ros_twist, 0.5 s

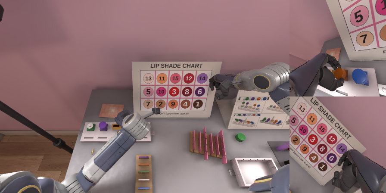R 482 -311 192, 0 1 -100, 98 20 0, 9, tips 17 30 106, 18 64 108, 7 43 74, -10 40 66, -21 39 60. L 395 74 57, 0 0 -100, -83 -55 0, 30, tips 16 -24 124, 24 -69 125, 6 -70 125, -10 -40 63, -21 -39 56. Base. Head 0 53. Camera 107 -1 662, 60 0 -80, 0 -100 0

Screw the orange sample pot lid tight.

right_twist: {linear: {x: 0.000, y: 0.000, z: 0.000}, angular: {x: 0.00, y: 0.00, z: 0.00}}
right_gripper: {position: 0.009}
right_thumb: {thumb_x: 0.000, thumb_y: 0.000, thumb_z: 0.000}
right_index: {index_x: 0.000, index_y: 0.000, index_z: 0.000}
right_middle: {middle_x: 0.000, middle_y: 0.000, middle_z: 0.000}
right_ring: {ring_x: 0.000, ring_y: 0.000, ring_z: 0.000}
right_little: {little_x: 0.000, little_y: 0.000, little_z: 0.000}
left_twist: {linear: {x: -0.001, y: 0.000, z: -0.003}, angular: {x: 0.01, y: 0.01, z: -1.12}}
left_gripper: {position: 0.015}
left_thumb: {thumb_x: -0.001, thumb_y: 0.000, thumb_z: 0.000}
left_index: {index_x: 0.000, index_y: 0.002, index_z: 0.000}
left_middle: {middle_x: 0.000, middle_y: 0.000, middle_z: 0.000}
left_ring: {ring_x: 0.000, ring_y: -0.001, ring_z: -0.008}
left_little: {little_x: 0.000, little_y: -0.001, little_z: -0.005}
cmd_vel: {linear: {x: 0.000, y: 0.000}, angular: {z: 0.000}}
head: {pan: 0.00, tilt: 0.00}
